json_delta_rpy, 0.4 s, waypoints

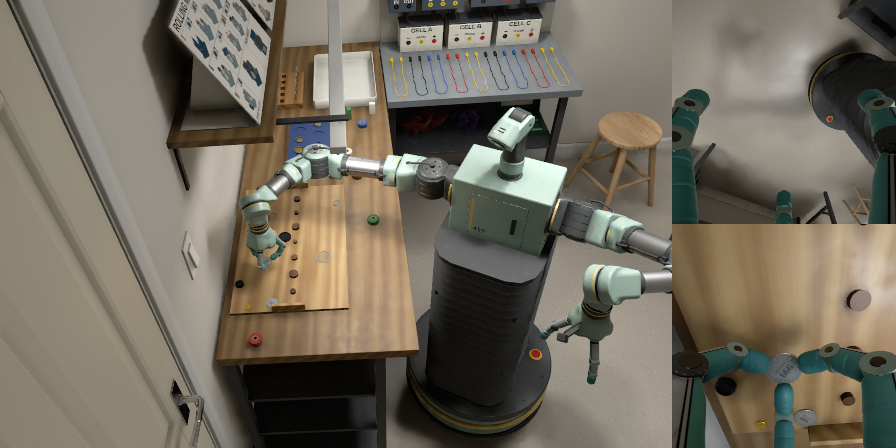R 389 -623 54, 0 0 -100, 12 99 0, 28, tips 0 -23 132, 19 11 132, -18 10 132. L 403 304 213, 0 0 -100, 0 -100 0, 142, tips 0 82 147, 71 -41 147, -71 -41 147. Base. Camera 1336 246 1451, -60 -38 -71, -48 88 -6

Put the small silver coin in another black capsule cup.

{"right": {"position": {"x": -114.6, "y": -22.7, "z": -0.2}, "rotation": {"roll": 0.2, "pitch": 0.3, "yaw": 0.0}, "grip": 0.09, "thumb": {"thumb_x": 0.0, "thumb_y": 3.0, "thumb_z": -1.7}, "index": {"index_x": -4.9, "index_y": -2.8, "index_z": -2.5}, "middle": {"middle_x": 4.5, "middle_y": -2.0, "middle_z": -2.4}}, "left": {"position": {"x": 0.1, "y": -0.2, "z": -0.1}, "rotation": {"roll": 0.0, "pitch": 0.1, "yaw": 0.0}}, "base": {"forward": -0.1, "left": 0.0, "turn_left": 0.0}}
